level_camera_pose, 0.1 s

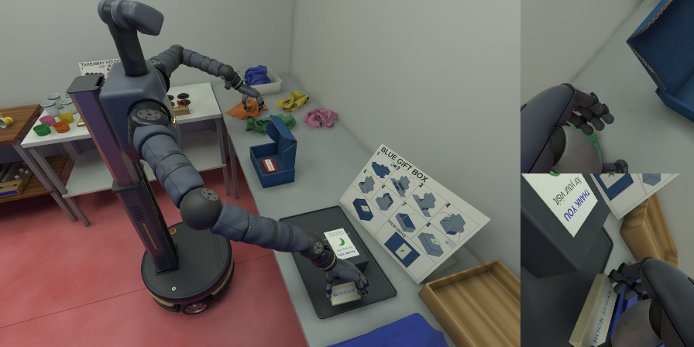R 239 796 358, 8 91 -40, 98 0 20, 82, tips 15 -1 125, 22 99 126, 4 94 125, -13 93 122, -26 92 108. L -46 647 1234, 10 99 -2, -99 10 8, 45, tips 15 -17 124, 21 -77 126, 4 -77 126, -12 -78 122, -27 -80 109. Base. Camera 867, -1 66 75, 100 2 0
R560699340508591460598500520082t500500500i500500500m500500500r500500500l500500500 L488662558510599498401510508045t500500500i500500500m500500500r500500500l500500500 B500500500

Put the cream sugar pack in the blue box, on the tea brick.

R558696340508591460598500521067t502521501i497485502m501497500r500501500l499503499 L488662559l499500500
